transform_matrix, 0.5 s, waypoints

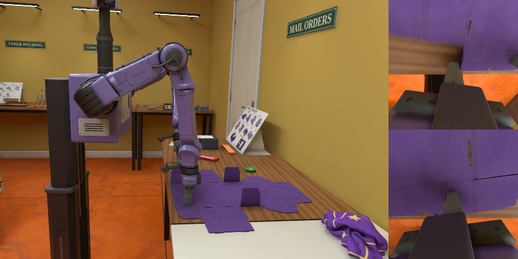R 386 -157 815, -1 14 -99, 11 -99 -14, 0. L 358 93 865, 3 -28 -96, 10 -95 28, 0. Base. Camera 342 -1230 1306, 6 98 -19, 100 -5 4
right matrix: 0.994 0.105 -0.013 0.386 0.106 -0.985 0.135 -0.157 0.002 -0.136 -0.991 0.815; gripper: 0.000
left matrix: 0.994 0.104 0.033 0.358 0.109 -0.955 -0.277 0.093 0.002 0.279 -0.960 0.865; gripper: 0.000
base: 0.000 0.000 0.000

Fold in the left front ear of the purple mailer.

right matrix: 0.994 0.104 -0.016 0.387 0.105 -0.985 0.138 -0.156 -0.001 -0.139 -0.990 0.810
left matrix: 0.994 0.111 0.014 0.366 0.111 -0.982 -0.156 0.030 -0.003 0.156 -0.988 0.842
